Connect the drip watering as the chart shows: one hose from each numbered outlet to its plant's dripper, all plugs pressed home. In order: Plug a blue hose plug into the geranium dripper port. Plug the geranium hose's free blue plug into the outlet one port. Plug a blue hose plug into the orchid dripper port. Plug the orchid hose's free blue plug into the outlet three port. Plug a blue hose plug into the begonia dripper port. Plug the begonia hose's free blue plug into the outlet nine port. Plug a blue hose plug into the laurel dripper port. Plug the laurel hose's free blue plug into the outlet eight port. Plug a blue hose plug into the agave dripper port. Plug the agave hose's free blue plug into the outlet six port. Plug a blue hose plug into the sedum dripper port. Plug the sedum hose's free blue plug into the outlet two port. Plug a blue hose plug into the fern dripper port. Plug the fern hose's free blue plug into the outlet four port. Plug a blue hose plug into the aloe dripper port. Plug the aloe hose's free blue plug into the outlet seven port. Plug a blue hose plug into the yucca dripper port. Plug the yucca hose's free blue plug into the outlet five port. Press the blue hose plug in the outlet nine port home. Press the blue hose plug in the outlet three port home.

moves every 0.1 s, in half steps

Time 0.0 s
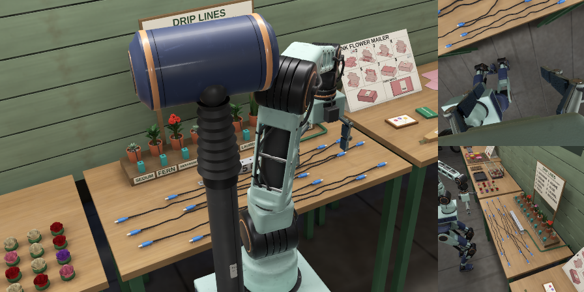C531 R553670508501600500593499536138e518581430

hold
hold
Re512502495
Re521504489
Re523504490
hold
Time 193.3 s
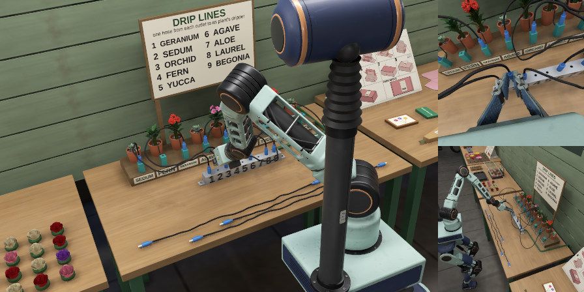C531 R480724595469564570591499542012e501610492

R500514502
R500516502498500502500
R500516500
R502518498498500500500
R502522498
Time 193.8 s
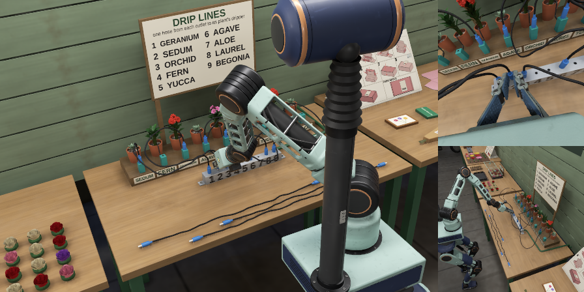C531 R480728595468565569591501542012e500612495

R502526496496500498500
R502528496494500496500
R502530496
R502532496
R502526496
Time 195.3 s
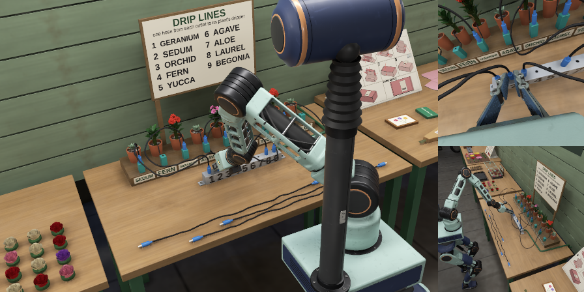C531 R480731596468565569591501542020e499614496

hold
R500500498
hold
hold
hold
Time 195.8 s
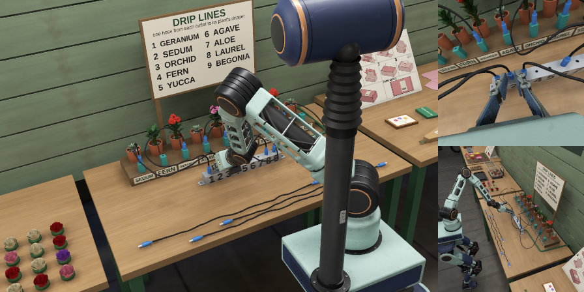C531 R480731595468565569591501542021e499614496

R507480484
R514460467
R520440451
R520428441498502502500
R519420433484512505500
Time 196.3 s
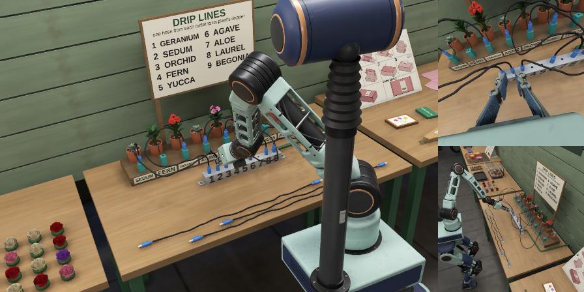C531 R484716583468566568592503540021e509601486

R515420427469522510512
R507426426459526513500
R496436421453528515500
R483452425453530515500
R469466426451532514500
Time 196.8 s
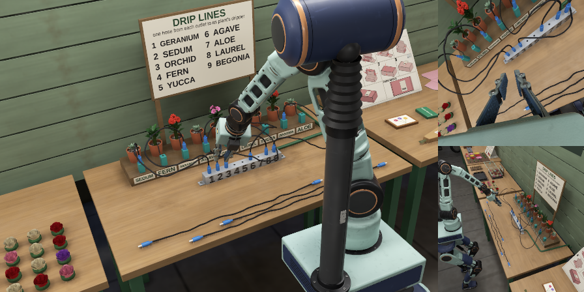C531 R483699563473585545596525509022e541583477

R459482429449534516500
R453496434449534516500
R446510440451532516500
R442518448451530516500
R439526451449532518500
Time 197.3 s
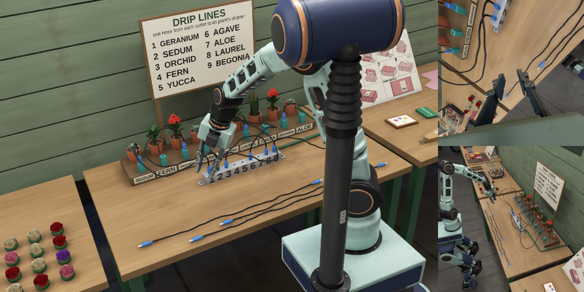C531 R470700546469594512588533465033e539584481

R441530456449534518500
R441534456449534518500
R441538460451532518500
R437546459451532518500
R435550459453532519500
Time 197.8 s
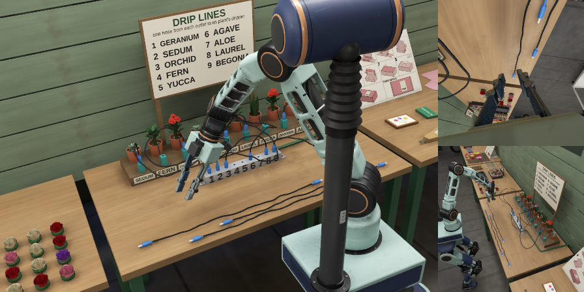C531 R453711534453586480566520428033e525592492

R435556457455532517500
R433562457457530515500e444552546
R437566461465524513500
R446564468475516510500
R464560477488510505500
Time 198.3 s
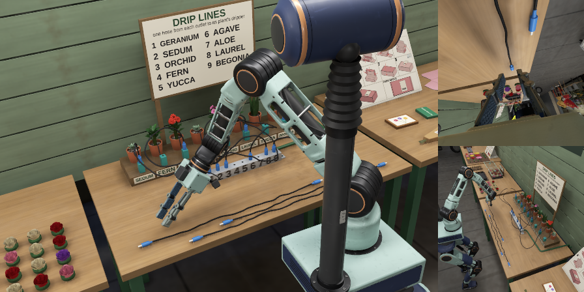C531 R437728523438571467548500412034e512606504

R477550484
R488528493
hold
hold
hold
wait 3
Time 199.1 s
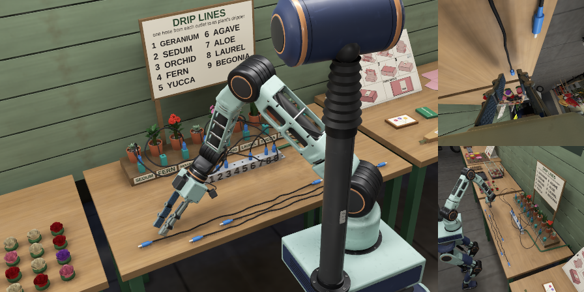C531 R435733522438571467547500412033e508610506

R481506487498506500500
R464514473498512502488
R460518473500510500500
R465520481500504500500
R475520488
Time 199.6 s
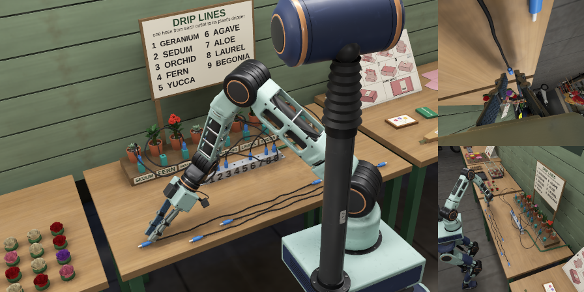C531 R427736517435570470541500409021e504613505

R485520491
R490516495
R496514500
R500508500
hold
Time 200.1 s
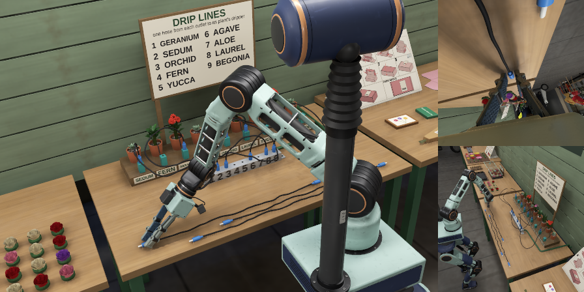C531 R424740516435570470542500409022e502616505

hold
R502502500500500500478
hold
hold
hold
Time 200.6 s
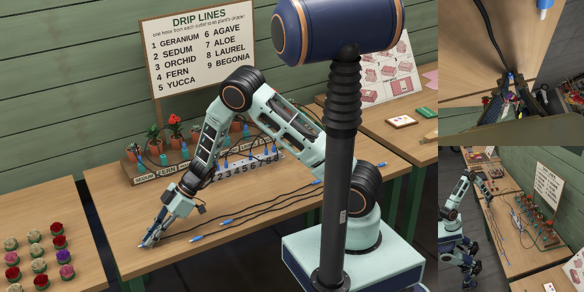C531 R424740516435570471541500409013e502616505

hold
hold
hold
hold
R502474500e507484484
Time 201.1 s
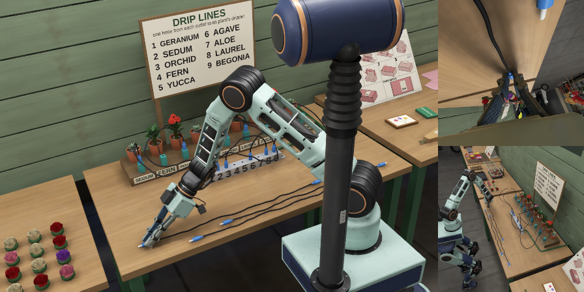C531 R425740516435570470541500409012e502616505

R504446502500500498500
R505420508508494497500
R507406517516488495500
R511398521525480490500
R514396529535472487500
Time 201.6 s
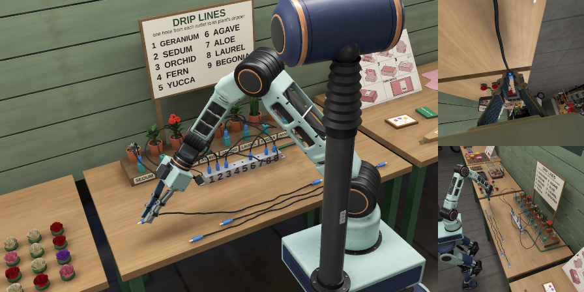C531 R427716520443578475552511415012e512602496

R515400537541468485500e534456440
R515408539543468483500
R517414543545466481500
R518422551547464481500
R518438557547464483500
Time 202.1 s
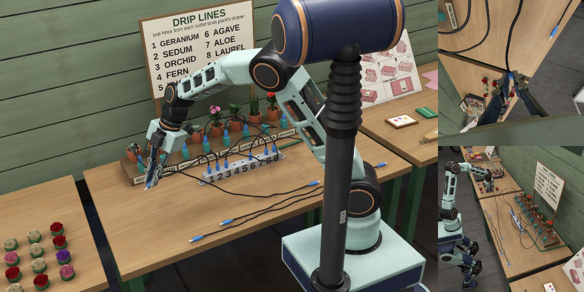C531 R432692532461592496578531445012e520593483

R518446561547464483500
R519454568549464482500
R519464574549464482500
R516476577549464482500
R516484581547466481500
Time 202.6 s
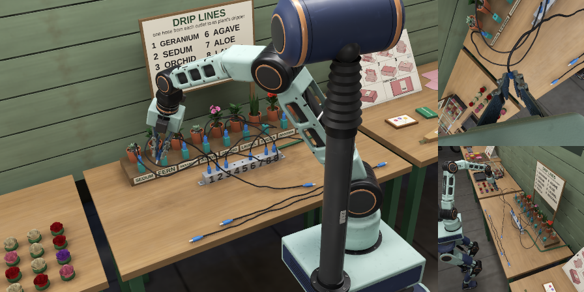C531 R438682552473592528595530491012e521592478

R512494585547466483500
R508504589547466483500
R503514596547466483500
R497524600545468485500
R490540604543470485500
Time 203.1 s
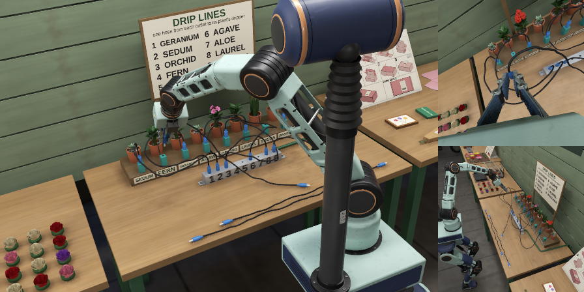C531 R439685578474578556595510530012e515596480

R483554601537474487500
R474570602525482492500
R471582596510492499500
R474582582
R475574562
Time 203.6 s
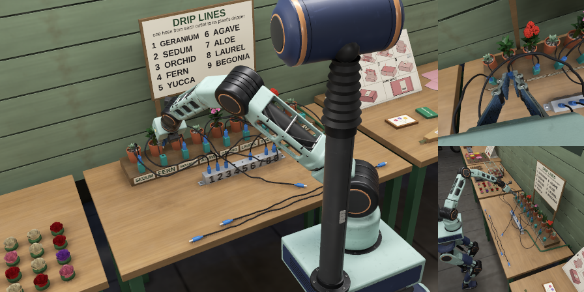C531 R432704603471571564591499541012e500612495

R479560547
R485548537
R493526520
hold
R500502498
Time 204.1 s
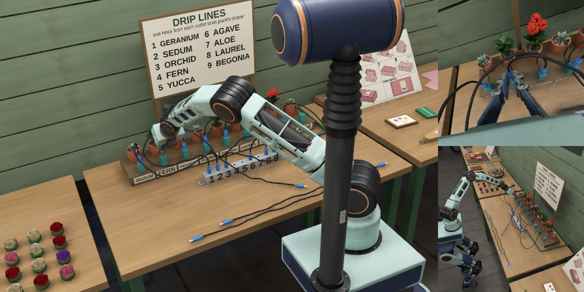C531 R429712609471571564591500542012e496622502

hold
R500502500
hold
hold
hold
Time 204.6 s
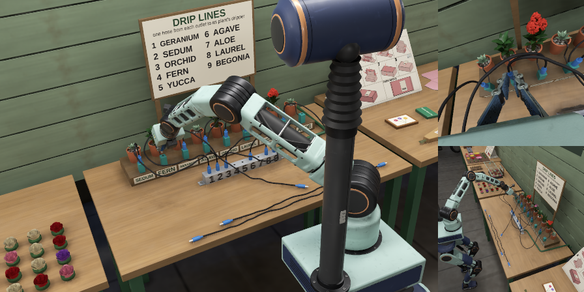C531 R429713609471571564591500541012e496622502

hold
hold
hold
hold
hold
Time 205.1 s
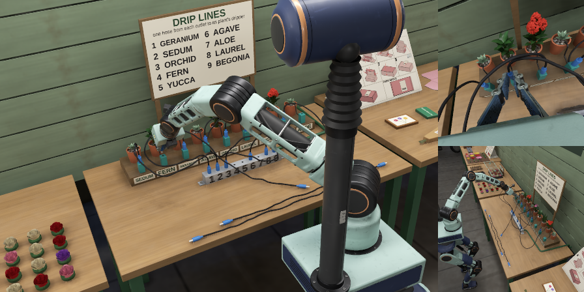C531 R429713609471571564591500541012e496622502

R502506500
R502514502
R500518502
R500516500
R502518498500500498500
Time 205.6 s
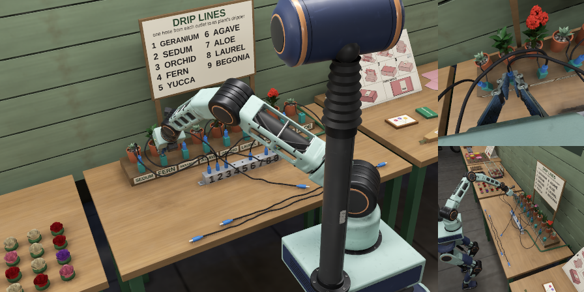C531 R429716610471571564591500541012e495623503

R502520496498500498500
R502528496496500498500
R504534496494500498500
R504536496494500496500
R504540496492500495500
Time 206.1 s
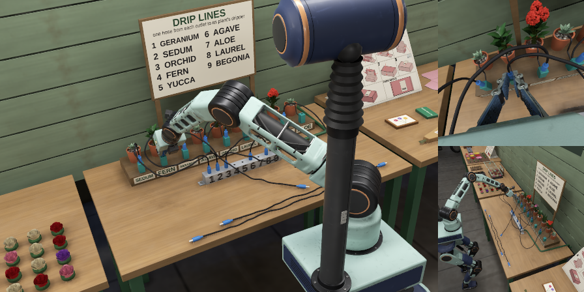C531 R429719609470571564591500542012e494625503

hold
R504530496
R502516498498500496500
R500504500500500498500
R500500500
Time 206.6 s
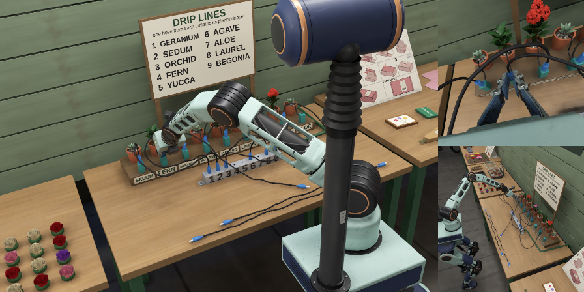C531 R429719610470571564591500542012e494625503

R500500500500502500500
hold
hold
R502500500500500500510
R502500500500500500509
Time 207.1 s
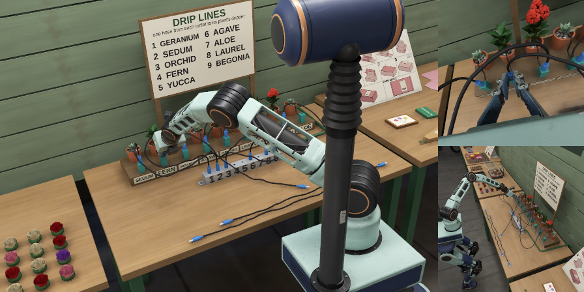C531 R429719609471570565591500541016e494625502

hold
hold
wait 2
R505480488
R512458473
R519438459
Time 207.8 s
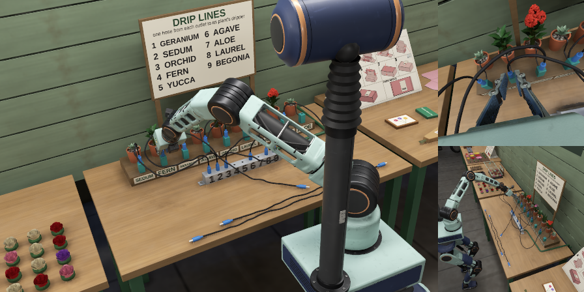C531 R430714607471570565591500541021e495621500

R525428454498498498500
R536418450493496491500
R544408447485492483513
R556408448480490478500
R569412455476488474500e578442502
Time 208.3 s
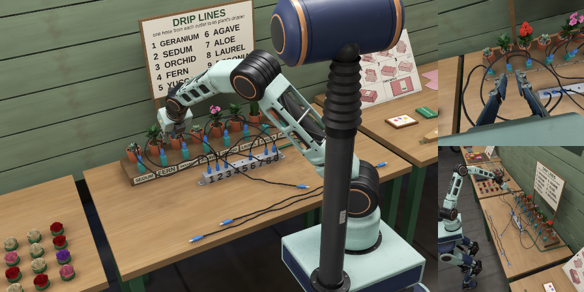C531 R441691593475578557589495546028e512601493

R583432466472486470500e565460511
R594452473470484468500e555472522
R605472484468484468500e540486529
R607492490466484467500e521500536
R608510498465482463500
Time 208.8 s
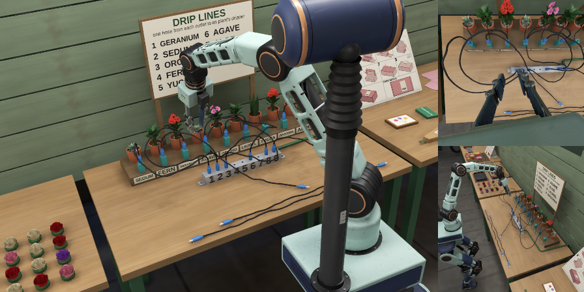C531 R468680586494595531578485561034e525594498

R606524500467482463500
R604534502467482463500
R600540501467482463500
R598548501467484463500
R600554499467484463500
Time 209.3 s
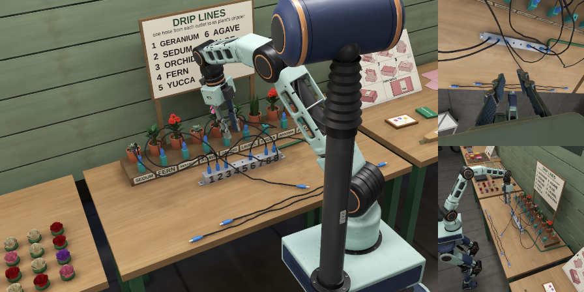C531 R496689586524597501561484578034e523602512

R596558497468484466500
R595564495468484468500
R591570493470484468500
R587576490474486470500
R583584488476486472500
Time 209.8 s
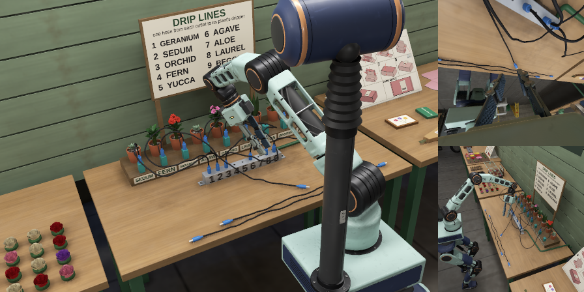C531 R522707584553582480545492589034e518615525

R577588488480488476500e476556530
R559584488485492483500
R543574487491494489500
R531562492496496494500
R520550495
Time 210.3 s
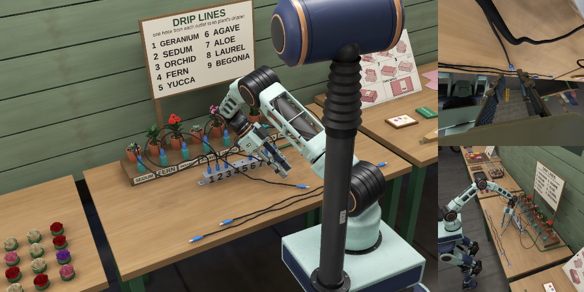C531 R537729581567570474537499593034e514628532

R508526497
R502508498500500502500
hold
hold
hold
hold
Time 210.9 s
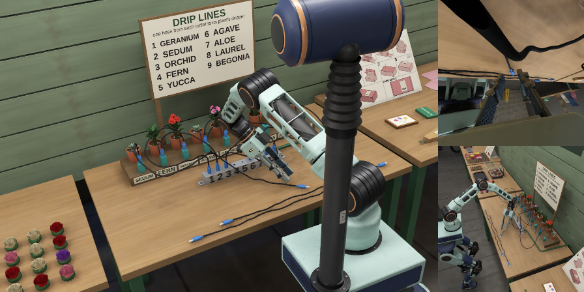C531 R538732581566570474537499593034e514629533

hold
R519506493500494500500
R535514485500488500487
R539518483500490500500
R537518487
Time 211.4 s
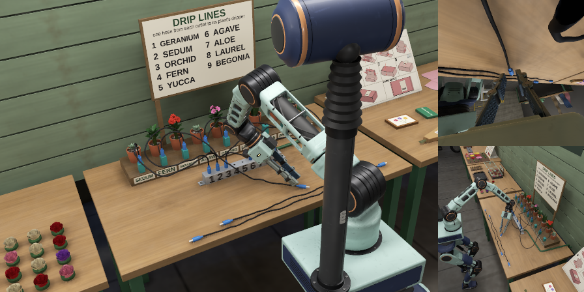C531 R545736578568570478531499595022e514626531

R529518492
R518520495
R508518497
R502514498
R500508500
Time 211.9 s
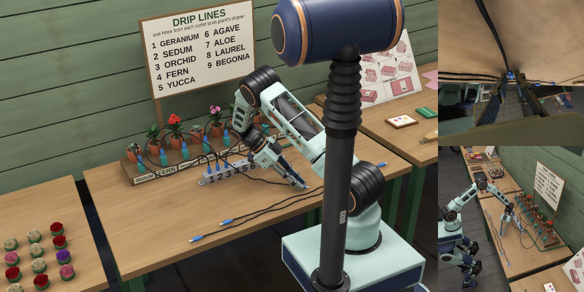C531 R549740577568570478532499595021e515627532

hold
hold
R500502500502500500490
R500502500502500500490
R500502500500500500479
hold
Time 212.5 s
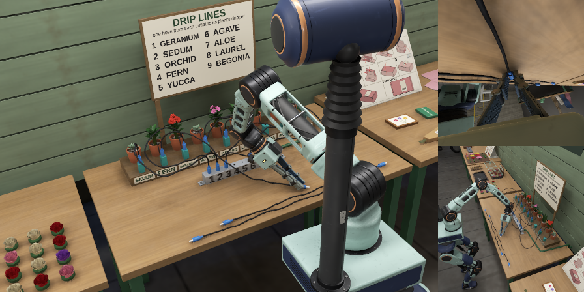C531 R549740577568570478532499595013e515628532

hold
hold
hold
hold
R500474502
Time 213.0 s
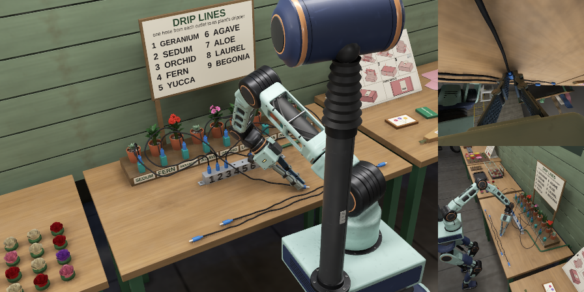C531 R549740577568570478532499595012e515628532

R496448504502500502500
R488430499511502509500
R482424497523504516500
R474424496532504526500
R466428496542504535500
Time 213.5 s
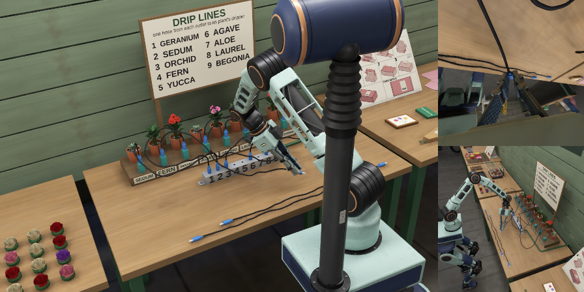C531 R545722577558581490534487593012e522608520

R462436493545506539500
R458442493545504541500
R458448495543502543500
R456450497543502545500
R454456501541502545500
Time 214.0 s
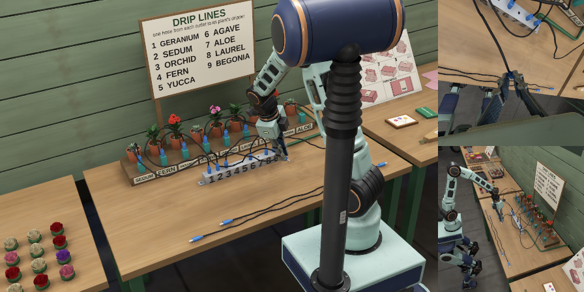C531 R534707575522594527546465581012e543585493

R448458504541500547500
R441460510539498549500
R437464515535496549500
R449476516521496538500
R465488515508498525500
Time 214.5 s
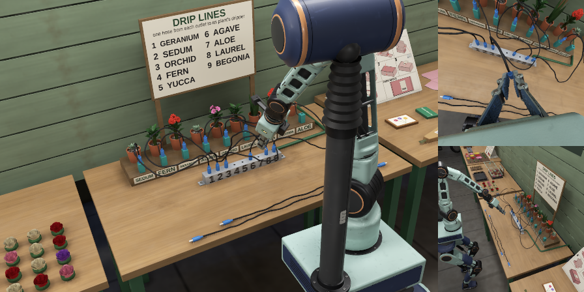C531 R518697578483581556561464571012e558581480

R471494516505500518500
R473494518507500519500
R475494518507498519500
R473494516505498518500
R464504531500500522500e495508542
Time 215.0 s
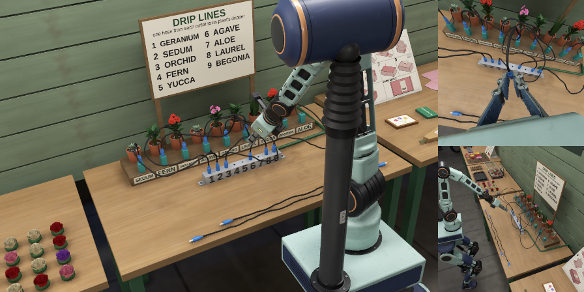C531 R511695583469574560566471569012e557581484

R450516550496502528500e487516573
R445528566492502531500e481524593
R451550573488504529500e480538611
R461572573484506523500
R476588556487504515500
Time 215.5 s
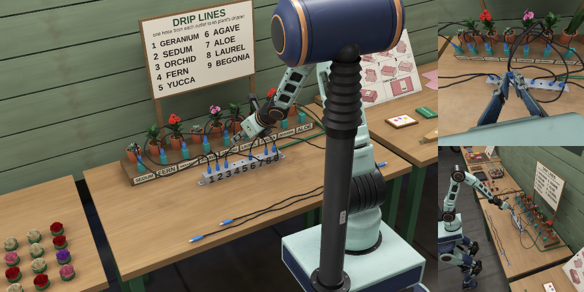C531 R498706600454569555573495568012e553590510

R490590527
R499574508
R502558500502502498500
R502532498
hold
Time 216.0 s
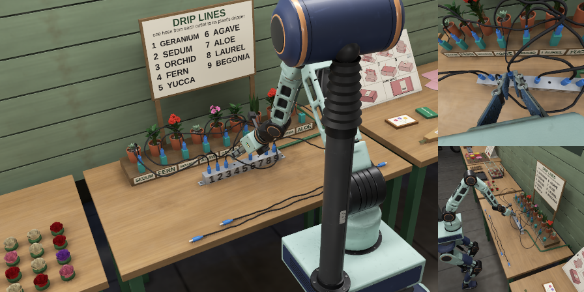C531 R496724603452569554574499568012e545600524

hold
hold
hold
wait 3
R500508502500500502500
R500516502
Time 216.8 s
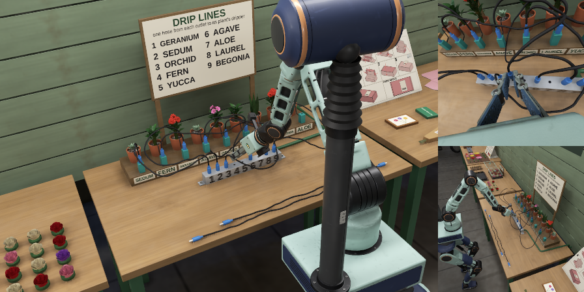C531 R496725603451569554574499568012e545600524

R500518500498500502500
R498514500
R500512500500500500500
R500512500
hold
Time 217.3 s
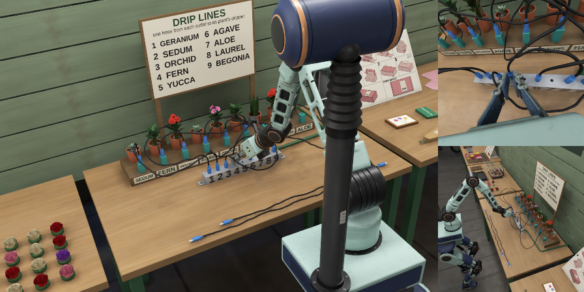C531 R496728603451569554574500568012e544603527

hold
hold
R502512498498500498500
R502518498
R502526496496500496500
R502528496
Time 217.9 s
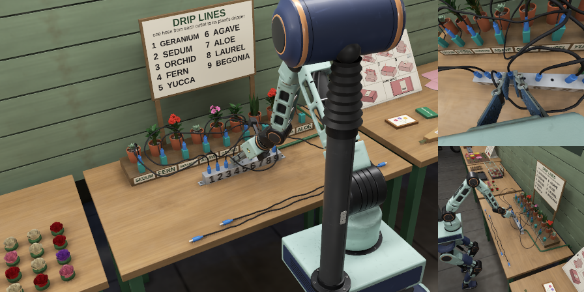C531 R496729603451569554574500568012e543604527

R502532496494500494500
R502534496
hold
R500526498
R500514500496500498500
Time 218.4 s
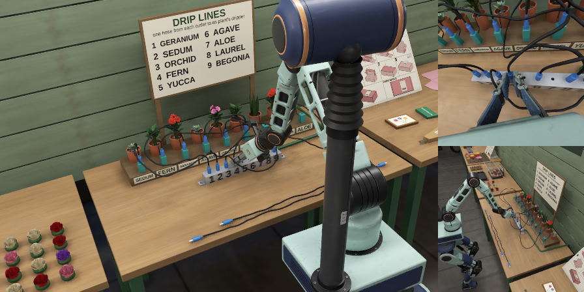C531 R496731603451569554574499568012e542604528

R500504502498500500500
R500502502
hold
hold
R500502502500500500510
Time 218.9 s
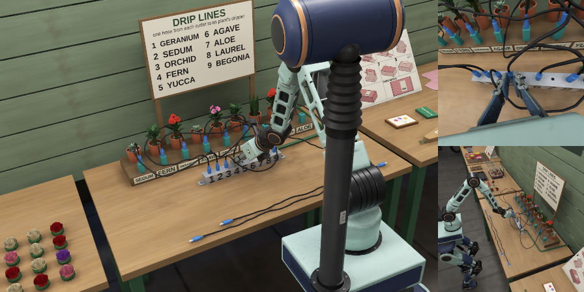C531 R496731603451569553573500568012e543604528

R500502502500500500509
hold
hold
hold
hold
R509480489
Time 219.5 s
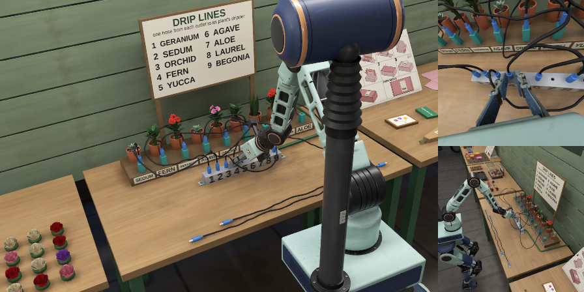C531 R496731603451569553574500568021e543604528

R520458475
R533440466
R541430461500500496500
R545420457505494482500
R551414456512488467512
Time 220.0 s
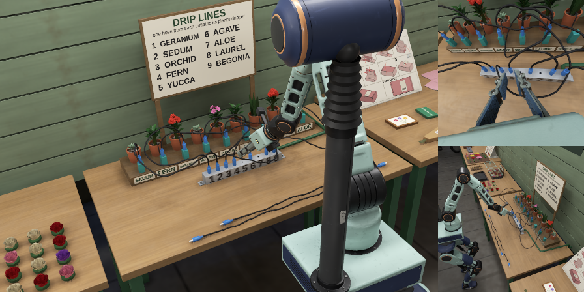C531 R506714594454571554572495569021e553591511

R553416458515486457500
R551428464513488455500
R540448475509492465500e535478428
R527472490506494478500e532490468
R522482500503496484500e523496484
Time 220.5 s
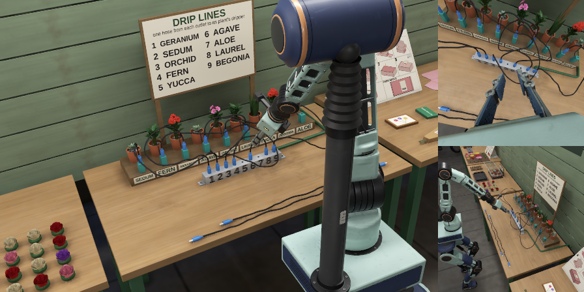C531 R518697586473577559559465573033e561582488

R518484495503498484500e515496483
R517484493503498484500
R516484495503496486500
R517484493503496486500
R533480492504496476500
